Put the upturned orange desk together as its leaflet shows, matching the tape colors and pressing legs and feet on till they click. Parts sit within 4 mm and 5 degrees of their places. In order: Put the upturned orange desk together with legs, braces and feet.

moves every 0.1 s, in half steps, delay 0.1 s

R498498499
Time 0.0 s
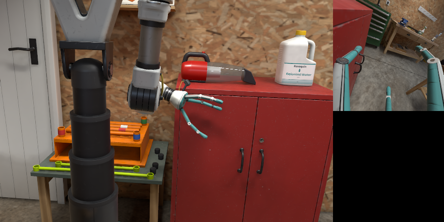C516 R551588530589531467463507407175t500404700i583548700m417548700e481553465

R498494499506500502500
R498492499511498506500
R497486497524496510500
R495480496533494515500
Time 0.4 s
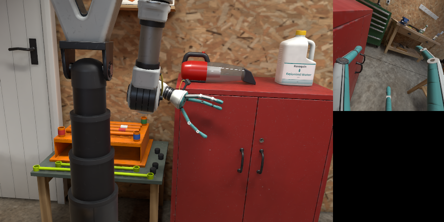C516 R551588530589534468463509407175t500404700i583548700m417548700e481553465

R496476494542492520500
R495474496546490521500
R497474495548490522500
R497474497548490522500
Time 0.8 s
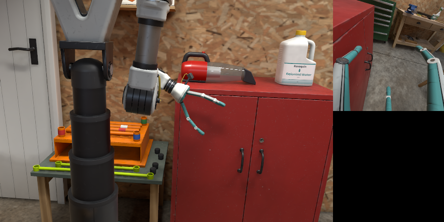C516 R551586531585549481466526410175t500404700i583548700m417548700e479553456

R497474497550492522500
R495476496550492522500
R496476494550492522500
R496476494548490522500
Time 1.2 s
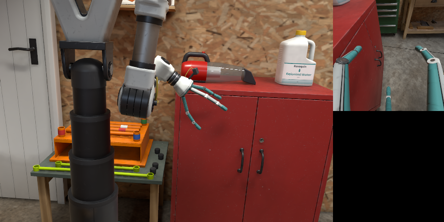C516 R550583532579562500465544418175t500404700i583548700m417548700e477552446

R497476495548490520500
R497478495548490520500
R499478496550490522500
R498480493550490522500
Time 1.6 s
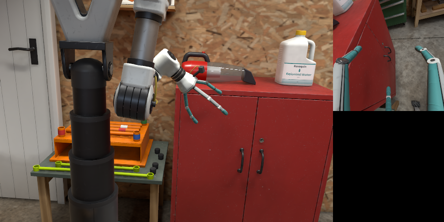C516 R549581532571568521463560429175t500404700i583548700m417548700e477550434

R497480495550490522500
R497480495548492522500e505466413
R497480495548492522500e504462415
R499482496548490522500e506458416
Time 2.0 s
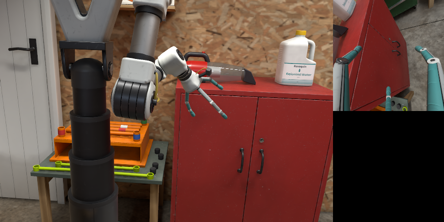C516 R549578533561568542458572445175t500404700i583548700m417548700e478545420

R497484495550490522500
R499484496550490522500
R497484495550490522500
R497484497550490522500
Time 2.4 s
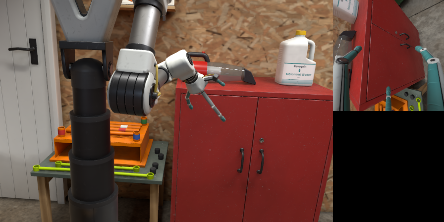C516 R548575534550561561451578462175t500404700i583548700m417548700e478539407

R499486497550490522500
R498486499550490522500
R498486499548492522500
R498486499547492524500
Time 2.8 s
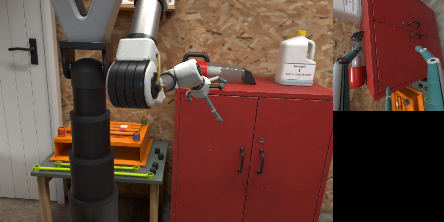C516 R547573535540548578442579481175t500404700i583548700m417548700e480532397

R495486503543492524500
R493484508536490524500
R486482517527492528500
R481480525516492528500
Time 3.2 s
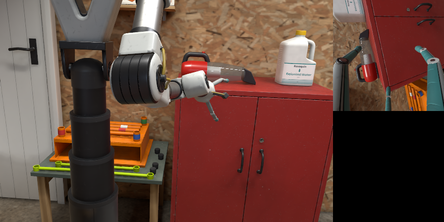C516 R546570536530534589433574495175t500404700i583548700m417548700e483528392

R476476536505492531500
R471474543493490534500e593502505
R466472552484490537500e613506515
R462468559475490538500e630512533
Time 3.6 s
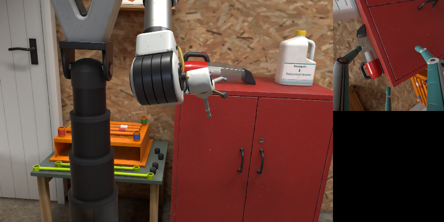C516 R542566541521535591421561494175t500404700i583548700m417548700e493527391

R459468562468488540500e647514552
R458468564464488539500e658514572
R458468564464488539500e662512590
R458468566464488539500e661508606
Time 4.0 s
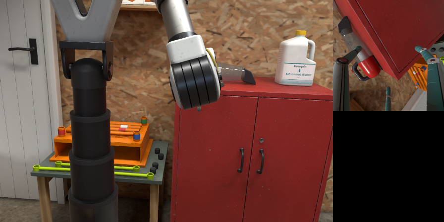C516 R535563551506552585411541481175t500404700i583548700m417548700e513530398

R458468566464488541500e656500622
R458468566462488540500e647494631
R458468564464488539500e629488634
R455468561467492538500
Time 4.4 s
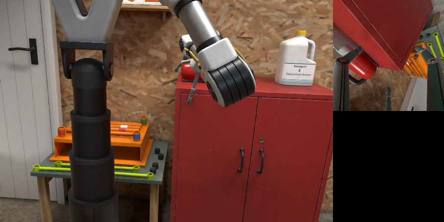C516 R528559560488567574406516470175t500404700i583548700m417548700e536532415

R448468557470496534500
R439468552474504534500
R430468547481512532500
R419470541486520529500e474538582
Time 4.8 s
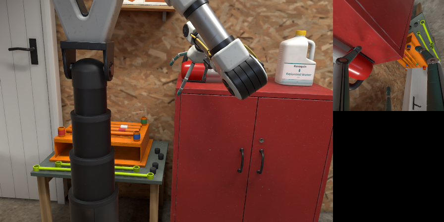C516 R519555569474574562405493469175t500404700i583548700m417548700e549531436

R409472536492528525500e441554567
R398472530497536522500e411566560
R390472528500544519500e388570554
R385470524503548516500e368572552
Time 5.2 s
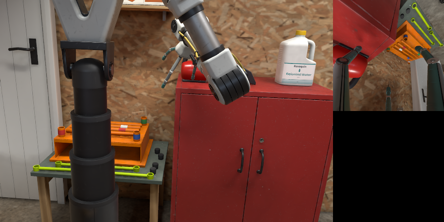C516 R505551574474573563404479484175t500404700i583548700m417548700e542538448

R381468523505550516500
R381468523505552516500
R381468523505552516500
R381468523504552514500
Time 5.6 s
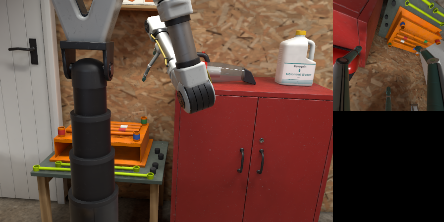C516 R488547579485570570405470510175t500404700i583548700m417548700e521549457

R388470521504550514500
R397472519505544512500
R415476515503536509500
R436482511504528508500e407498521
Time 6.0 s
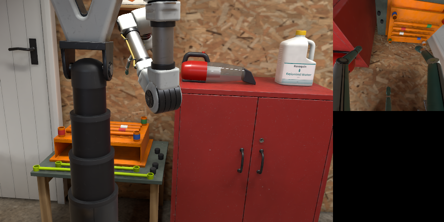C516 R472543583499568573413463533175t500404700i583548700m417548700e496554465

R458486507503520505500e437496513
R476492503
hold
hold
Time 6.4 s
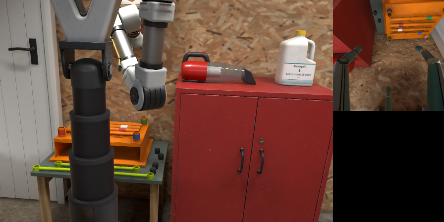C516 R466541584505568574418460542175t500404700i583548700m417548700e484553468

hold
hold
hold
R497498497
R495496496
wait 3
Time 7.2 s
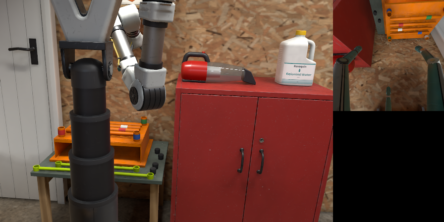C516 R466541584505567574419460542175t500404700i583548700m417548700e483553468

hold
B500504500
B500514500
R494498498 B501528500
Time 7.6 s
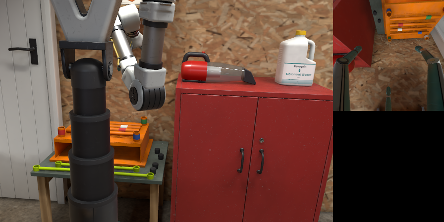C516 R465541584505567574419460542175t500404700i583548700m417548700e483553468

B501541500
B502552499
B502560499
B502564499
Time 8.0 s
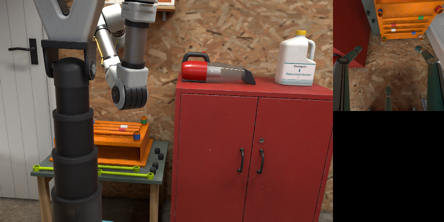C516 R447541585505567574419460542175t500404700i583548700m417548700e467553470

R498498499500500500500 B501565500
R503498497 B501562500
B501555500
B502546500
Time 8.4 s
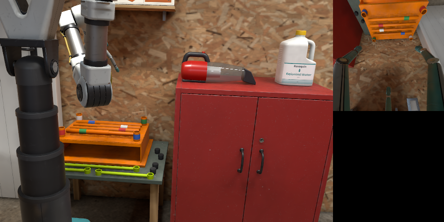C516 R422541588505567574418460542175t500404700i583548700m417548700e440553472

B501536500
B501523500
hold
hold
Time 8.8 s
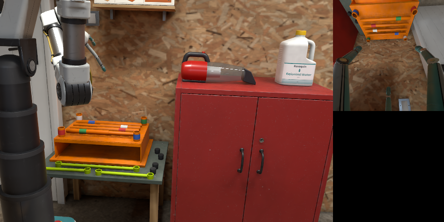C516 R405541589506567574418461542175t500404700i583548700m417548700e425553473

hold
hold
hold
hold
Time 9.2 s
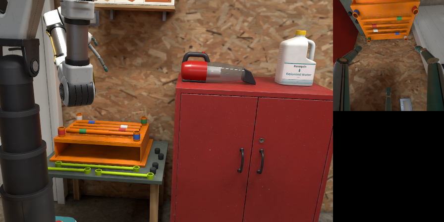C516 R409541589505567574419460542175t500404700i583548700m417548700e426553473

hold
hold
hold
hold
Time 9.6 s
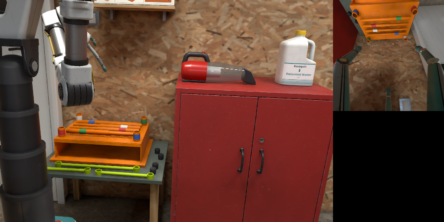C516 R407541589505567574419460542175t500404700i583548700m417548700e425553473

hold
R499504497
R499514497e504516501
R499526497e506528502
R496538499e504544506
R496550499e505552504
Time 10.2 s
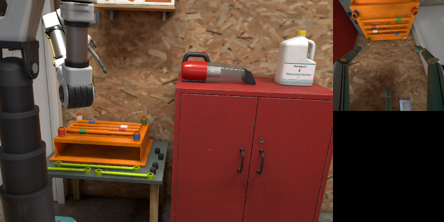C516 R407544589505568574419460542175t500404700i583548700m417548700e425555473

R496562499e507558498
R499570497e509560492
R499566497e508560496
R499562497e504560499
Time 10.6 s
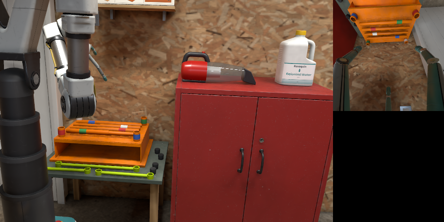C516 R407554589505567574419460542175t500404700i583548700m417548700e426563473

R499562497e504560501
R498562499e504562501
R498562499e504562501
R498558499e501562504
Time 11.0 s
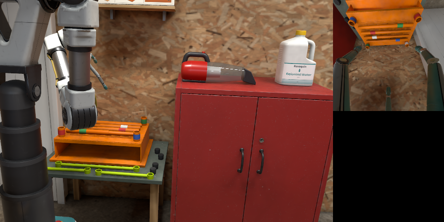C516 R407564589505568574419460542175t500404700i583548700m417548700e427573472

R499558497e501562504
R499558497498500499500e501562504
R497558497e501560504
R496558499e501558503
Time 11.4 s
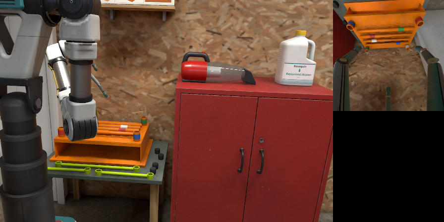C516 R407573589505568573419460542175t500404700i583548700m417548700e427583473

R496554499e501558503
R498554499e502558501
R499554497e502558501
R499556497e502558501
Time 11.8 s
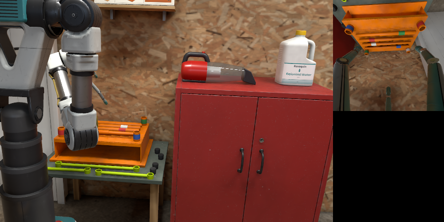C516 R407582589505568573419461543175t500404700i583548700m417548700e427592473

R499554497e499558502
R498554499e499558502
R498554499e499558502
R498552499e499558502
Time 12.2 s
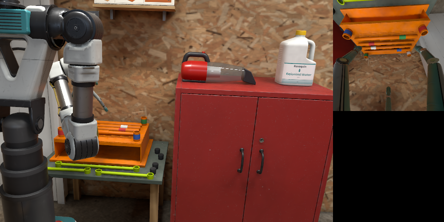C516 R407591589505568573419461543175t500404700i583548700m417548700e427601473

R499550497e499558502
R498546499e498558506
R498538499502500501500e494556511
R498526499e494544511
